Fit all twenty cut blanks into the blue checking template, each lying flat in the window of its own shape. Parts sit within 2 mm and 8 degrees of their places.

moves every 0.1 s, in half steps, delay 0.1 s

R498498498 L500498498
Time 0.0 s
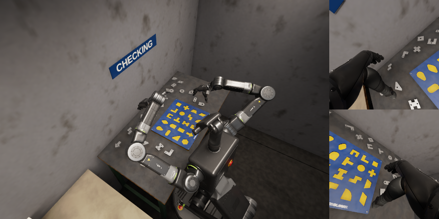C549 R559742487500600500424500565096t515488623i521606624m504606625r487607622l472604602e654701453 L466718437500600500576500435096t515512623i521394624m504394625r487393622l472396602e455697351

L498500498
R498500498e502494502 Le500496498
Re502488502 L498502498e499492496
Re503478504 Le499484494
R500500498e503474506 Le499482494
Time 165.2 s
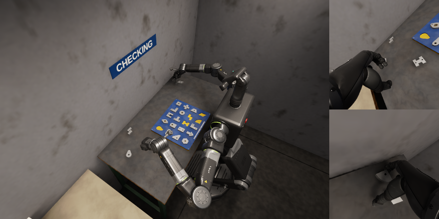C549 R516791598481597485489514599095t515492624i524602625m507602625r490540566l479539560e600724551 L469744380500600500573500432044t515483624i524424625m507424625r490460566l479461559e530718304

R500466502i499499500m500499500e506480503
Ri500499500e500486502
R500494500
hold
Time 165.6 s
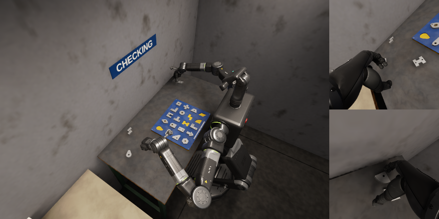C549 R516787598481597484489514598094t515492624i523601625m507601625r490540566l479539560e601721552 L469744380500600500573500432044t515483624i524424625m507424625r490460566l479461559e530719304

hold
R498496514512492489500t500505500i500494500m500494500
R495498525521484479500t500511500i500489500m500489500
R492508531526480473500t500511500i500489500m500488500
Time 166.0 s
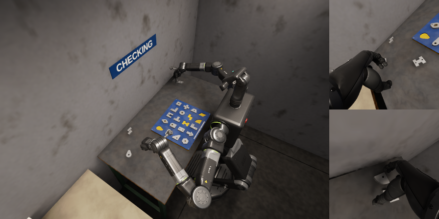C549 R516787600487599490485509599083t516497625i523595626m507596625r490540566l479539560e598721551 L469743380500600500573500432044t515483624i524424625m507424625r490460566l479461559e530719304

R492520527524482475500t499510500i500490500m500488500
R496518518516490484500t499504500i500496500m500495500
R499508508t500504500i500496500m500496500
Rt500503500
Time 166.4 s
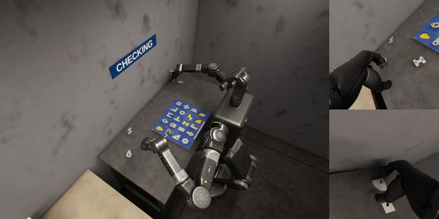C549 R515790604500600500478500598065t515506625i523586626m506586625r490540566l479539560e591722549 L469744380500600500573500432044t515483624i524424625m507424625r490460566l479461559e530719304

R504500501500500500500
Rt500504500i500498500m500497500l500500499
Rt500500499i500499500m500499500l501500500
R502506500t500505500i500494500m500495500
R504518501t500510500i500489500m500490500
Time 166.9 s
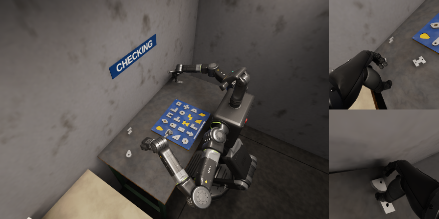C549 R515790604500600500478500598059t515510624i523584626m506583625r490540566l479539560e592723549 L469744380500600500573500432044t515483624i524424625m507424625r490460566l479461559e530719304

R504524501t500512500i500488500m500488500
Rt500511500i500488500m500488500
Rt500510500i500494500m500495500
Rt500498500i500501500m500495500
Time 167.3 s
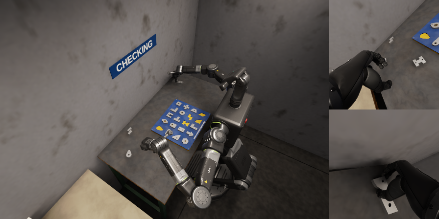C549 R516793604500600500478500598036t515520624i524572626m506571625r490540566l479539560e591724548 L469744380500600500573500432044t515483624i524424625m507424625r490460566l479461559e530719304

Rt501510498i499493498m500495498r500500499l500500499
R502498500t502520494i499488497m499490496r500500497l500500497
R502492500t502523494i499487497
R502484500t502524493i499487497m500489496r500500497l501500497
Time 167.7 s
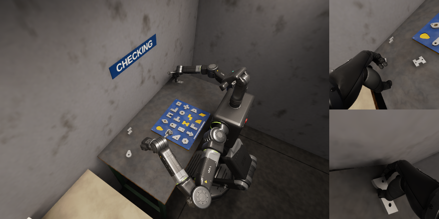C549 R516793604500600500478500598032t515522624i524570625m506568625r490540564l479539558e591724548 L469744380500600500573500432044t515483624i524424625m507424625r490460566l479461559e530719304

R503472492500494500500t502522494i498486497r500500497l501501497
R507462479500486500500i498487497
R516458456500470500500t501521495r500500497l500500498
R528462425500450500500t502523493i497487496r500501497l500500498e593468531
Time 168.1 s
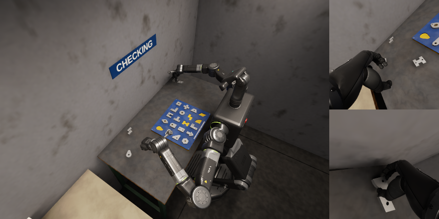C549 R516789602500600500472500596031t515523624i525569626m506568625r490540561l479540555e597721551 L469744380500600500573500432044t515483624i524424625m507424625r490460566l479461559e530719304

R538470400500434502500t502525493i497486496m500488496l500500498e611470529
R542476387498426502500t502526492i497485496r500501498l500501498e610476521
R542480385498424500500t502525492i498486496r500501498e601484512
R542482383498422500500t502524493m500489496l500501499e588486506
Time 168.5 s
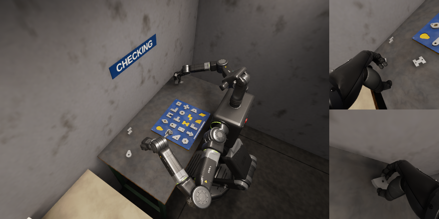C549 R523783584500600501435499576031t515523624i524569625m506568625r490541558l479540552e617716555 L469743380500600500573500432044t515483624i524424625m507424625r490460566l479461559e531718304

R540482382498420500500l500501499
R540484384498422500500t502523494i497487497r499501499
R540484382498420500500t502522494m500490496l500501499
R540484382498422500500r499501499
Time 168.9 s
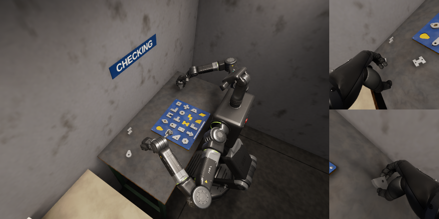C549 R530781561500600501406500535031t515523624i525569626m506568625r490542557l478541551e631714555 L469744380500600500573500432044t515483624i524424625m507424625r490460566l479461559e531718304

R540486384498422500500t502521495i497487497m500490497r500502499
R540492386498422500500t502520495i498488497
R540496384498422500500m500491497r500501500
R538498384498422500500t501520495e500496500
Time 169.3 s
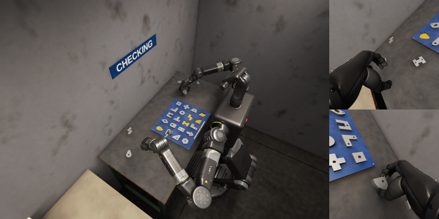C549 R538779539500600501401500484031t515522624i524569626m506568625r490543556l478542551e637714554 L469743380500600500573500432044t515483624i524424625m507424625r490460566l479461559e531718304

R538498382498422500500t501519495
R538498384498420500500
R540500384498420500500
R540500384498422500500
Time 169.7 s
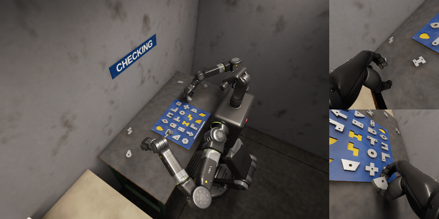C549 R545778517500600501422500438031t515522624i525569626m506568625r490543556l478542551e634715554 L469743380500600500573500432044t515483624i524424625m507424625r490460566l479461559e531718304

R540502382498422500500
R538504382498422500500e427510502
R538510384500422498500e411510500
R540512386500422498500e400512495
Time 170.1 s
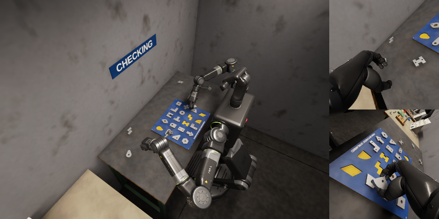C549 R552779494499600500463500407031t515522624i525569626m506568625r490543556l478542551e621716555 L469743380500600500573500432044t515483624i524424625m507424625r490460566l479461559e530718304

R539512392498428500500e401516489
R535514402498434500500e399518482
R529518423498448500500e412520478
R519526448500464500500
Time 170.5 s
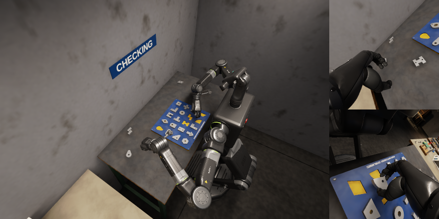C549 R558782474500600500509500400031t515522624i525569626m506568625r490543556l478542551e603720553 L469744380500600500573500432044t515483624i524424625m507424625r490460566l479461559e531718304

R510526471500480500500
R505522491
R502512500
R502506502498500500500
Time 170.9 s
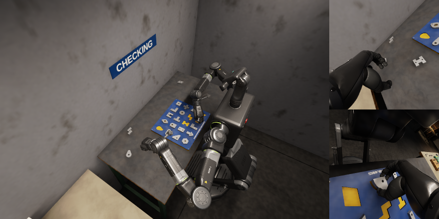C549 R560787468500600501521501402031t515522624i525569626m506568625r490543556l478542551e598722551 L469744380500600500573500432044t515483624i524424625m507424625r490460566l479461559e530718304

hold
hold
hold
R500502502500498500500
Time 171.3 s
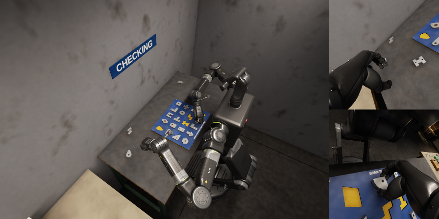C549 R560788468500600500522500402031t515522624i525569626m506568625r490543556l478542551e598723551 L469744380500600500573500432044t515483624i524424625m507424625r490460566l479461559e530718304

R498506502500496500500
R500510502
R500510502500498500500
hold
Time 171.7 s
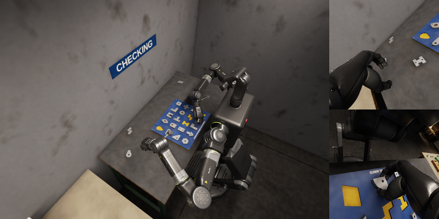C549 R560789468500600500523500403031t515522624i525569626m506568625r490543556l478542551e597724550 L469744380500600500573500432044t515483624i524424625m507424625r490460566l479461559e531718304

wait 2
R500500502t501515497i498491498m500494498
Rt500505499i499497499m500498499
Rt500499500i500501500m500501500
R500494502t500499500i500502500
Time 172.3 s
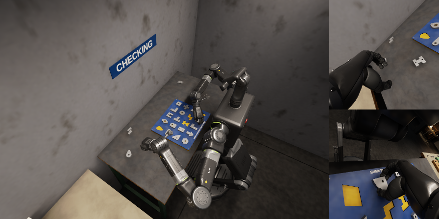C549 R560790468500600500524500403032t515521624i525569626m506568625r490543556l478542551e597724550 L469744380500600500573500432044t515483624i524424625m507424625r490460566l479461559e530718304

R502482502t500499500i500502500m500502500
R501470504500502500500t500498500i500502500m500502500
R498462518500510500500t500495500i500506500m500507500r500499501l500499501
R491458537502522500500t500490500i499511500m500512500r500500503
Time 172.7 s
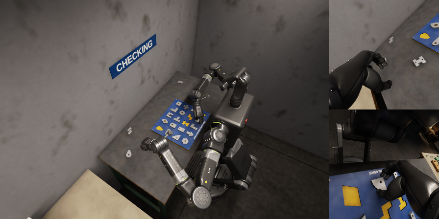C549 R560785469500600500522500402039t515518624i525573626m506572625r490543556l478542551e598722551 L469744380500600500573500432044t515483624i524424625m507424625r490460566l479461559e531718304

R480462570502542500500t500489500i499512500m500513500r500499505l501498505
R474472599500558500500t500493500r500497505l501499504e606470524
R468480621500572500500r500498506l501498504e617474518
R466486629500576500500r500500503l500499505e612480509
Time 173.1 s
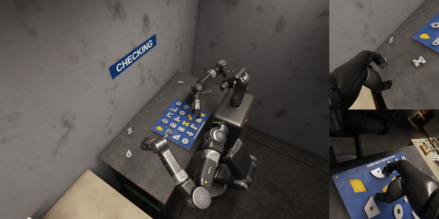C549 R556779486500600501487501401061t515509624i524584626m506584625r490540562l479540555e616717555 L469743380500600500573500432044t515483624i524424625m507424625r490460566l479461559e530718304

R464492630500578500500r500501503e599488501
R466500631500578500500r500500502e589488498
R466504631500578500500
R464506628500578500500
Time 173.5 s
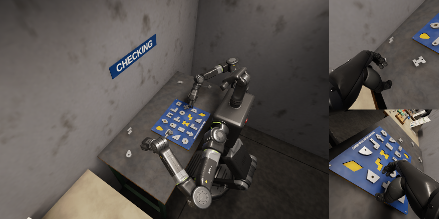C549 R550779507501600500445500417061t515508624i524585626m506584625r490541565l478539559e630715555 L469744380500600500573500432044t515483624i524424625m507424625r490460566l479461559e531718304

R464506630502578500500
R464508630502578500500r500500501
R464508630502578502500
R464510628502578502500
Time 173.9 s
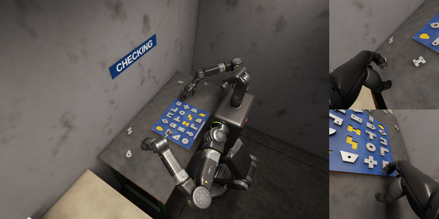C549 R543780535501600500408500461061t515509624i524585626m506584625r490540566l478539560e639715553 L469743380500600500573500432044t515483624i524424625m507424625r490460566l479461559e531718304

R464510630502578502500
R463510628500578500500e481498504
R462510630500578500500e467496506
R463510628502578500500e459496507
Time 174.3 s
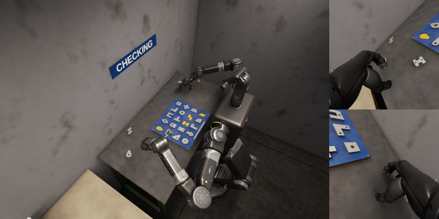C549 R537782560500600499401500512061t515509624i524585626m506584625r490541566l478539560e637714554 L469743380500600500573500432044t515483624i524424625m507424625r490460566l479461559e531718304

R462514630502580500500
R463514626502578500500
R466516617502572500500
R470518601502562500500
